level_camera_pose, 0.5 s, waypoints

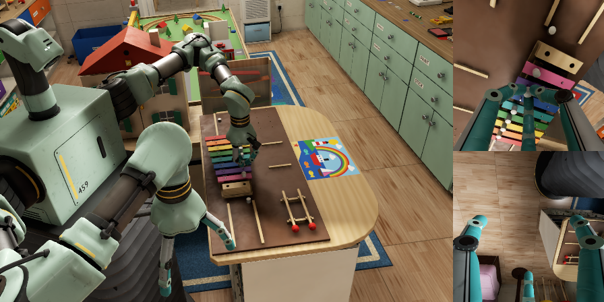R -117 565 466, 0 100 0, 35 0 93, 142, tips 0 -82 147, 71 41 147, -71 41 147. L -3 777 1002, 0 100 0, -50 0 -86, 8, tips 0 11 146, 11 -6 145, -11 -6 146. Base. Camera 863, -4 59 81, 100 7 0
R471641366500600500535500593142t500500500i500500500m500500500 L499694501500600500450500414008t500500500i500500500m500500500 B500500500

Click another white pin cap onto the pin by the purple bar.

R471641366500600500536500593142 L499696501500600500449500414000t500488493i484508490m517508490
